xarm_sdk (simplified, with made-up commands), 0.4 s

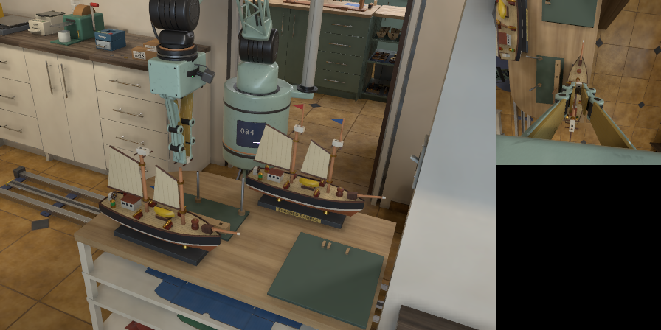R 871 -74 1119, 1 2 -100, 96 -28 0, 14. Base. Camera 1814 217 1635, -87 -12 -49, -16 99 4
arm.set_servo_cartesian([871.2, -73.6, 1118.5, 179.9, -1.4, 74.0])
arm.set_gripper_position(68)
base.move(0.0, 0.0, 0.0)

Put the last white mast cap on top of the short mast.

arm.set_servo_cartesian([869.6, -76.1, 1110.9, 179.9, -1.4, 74.0])
arm.set_gripper_position(2)
